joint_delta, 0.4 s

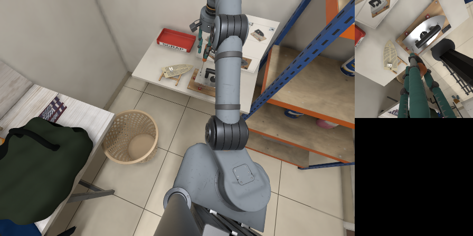R joints -41 19 53 40 -33 105 -12, 628 283 244, -1 0 -100, 1 -100 0, 38. Torso joints 849. Base. Camera -5 190 809, 37 14 -92, 36 -93 0

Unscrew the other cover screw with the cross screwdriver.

R427596537415467567999486 B500500500
